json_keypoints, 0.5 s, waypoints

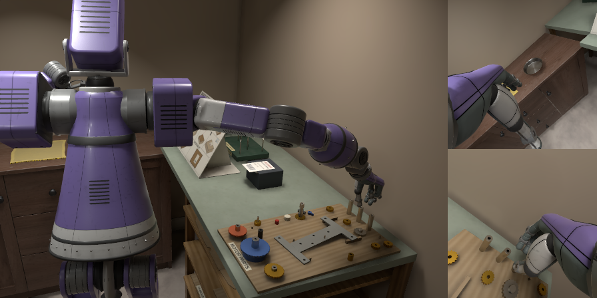R -14 -812 105, 1 -4 -100, 27 -96 4, 22, tips 15 28 124, 24 65 125, 6 65 125, -10 40 66. L 496 175 245, 0 0 -100, -100 0 0, 96, tips 15 12 123, 21 -106 124, 4 -106 125, -13 -107 122. Base. Camera -960 -144 725, 90 -18 -39, -17 -98 4
{"right": {"points": [-15.5, -807.7, 224.8, -19.4, -792.1, 104.1, -8.1, -832.5, 105.8], "thumb": [14.8, 28.5, 124.3], "index": [23.8, 65.4, 124.9], "middle": [6.2, 65.4, 125.1], "ring": [-10.0, 40.4, 65.5]}, "left": {"points": [495.6, 175.0, 364.7, 437.6, 174.9, 244.7, 553.6, 174.9, 244.7], "thumb": [15.0, 12.0, 123.1], "index": [21.1, -105.7, 124.2], "middle": [4.0, -106.2, 125.3], "ring": [-12.6, -106.9, 121.5]}, "base": [0.0, 0.0, 0.000]}

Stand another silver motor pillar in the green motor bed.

{"right": {"points": [-41.8, -825.9, 222.1, -45.0, -810.8, 101.3, -37.3, -852.1, 103.2], "thumb": [15.0, 28.8, 124.3], "middle": [6.2, 65.2, 124.9], "ring": [-10.0, 41.1, 64.8]}, "left": {"points": [495.7, 174.9, 364.6, 437.6, 174.9, 244.6, 553.6, 174.9, 244.6]}, "base": [0.1, 0.0, 0.000]}
